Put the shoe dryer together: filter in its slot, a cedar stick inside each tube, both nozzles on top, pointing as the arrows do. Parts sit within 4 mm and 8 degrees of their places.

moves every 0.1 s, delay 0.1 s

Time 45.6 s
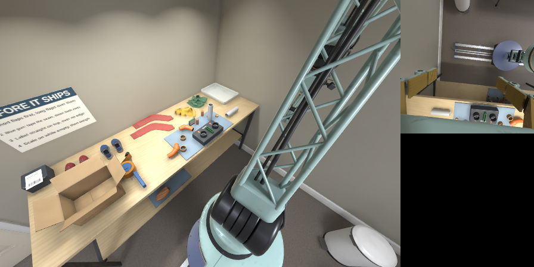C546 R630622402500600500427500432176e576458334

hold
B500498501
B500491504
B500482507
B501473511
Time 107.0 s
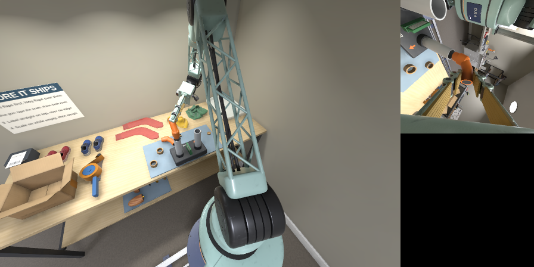C546 R457630400465536413513410458036e501506403

hold
hold
R500501500
R500504500
R499506500
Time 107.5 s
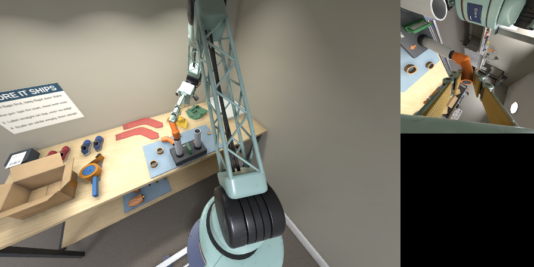C546 R457631400465536414513411457036e501506403

R499506500
R500505500500499500500
R500506500
R500506500
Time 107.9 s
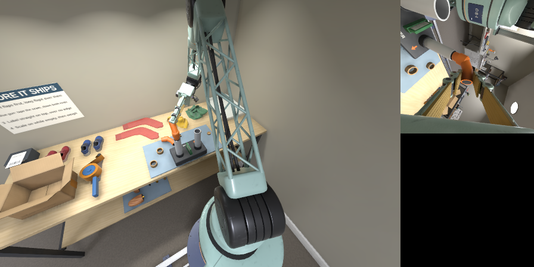C546 R457633400466536413513411457036e500508405

R500506499
R500506499
R500506500
R500506501
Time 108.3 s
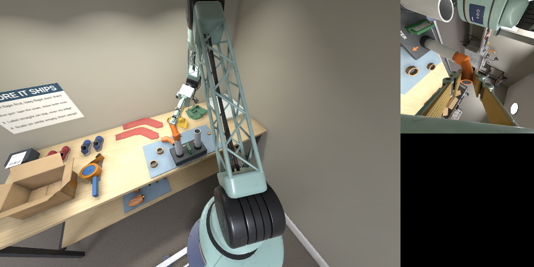C546 R457636400466536413514411457036e500509406

R500505500
R500505500
R500506500
R500506500
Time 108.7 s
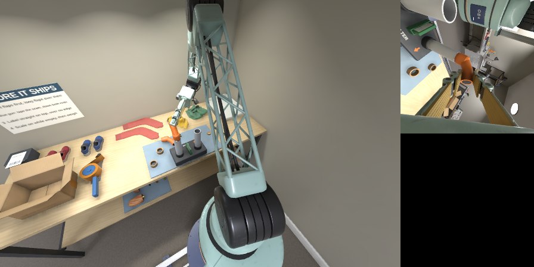C546 R457638400466536413514411457036e500511407

R500506500
hold
hold
R500500500
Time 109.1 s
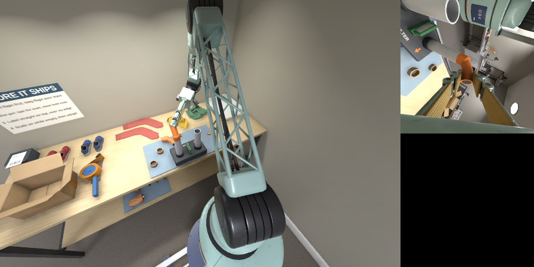C546 R457640400466535413514410458036e500513408

hold
hold
hold
hold
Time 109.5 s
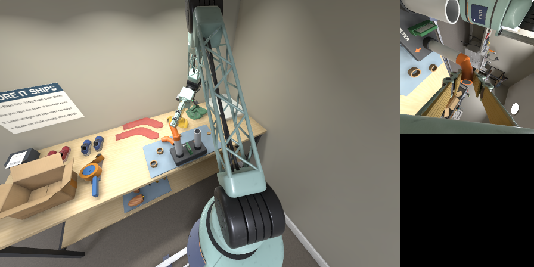C546 R457640400466536413513411457036e500512408

hold
R500500500500500500520
hold
hold
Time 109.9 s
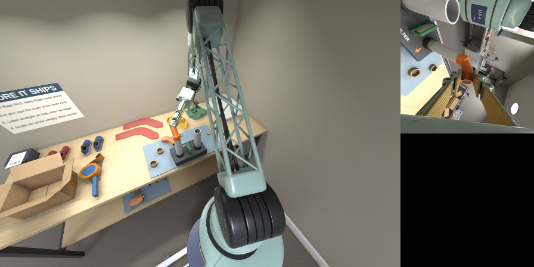C546 R457640400466536413514410458038e500512408

hold
R501499502
R503498506
R506495514
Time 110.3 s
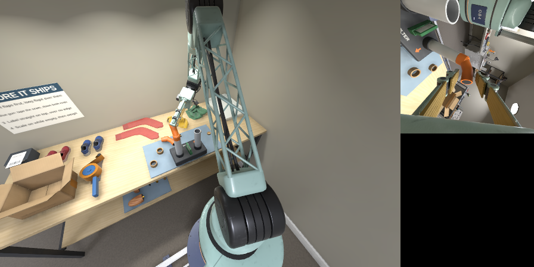C546 R457639401466536413514410458056e500512408

R509490526501500500500
R510490535504500501500
R506497537508500502500
R500507533512500503513
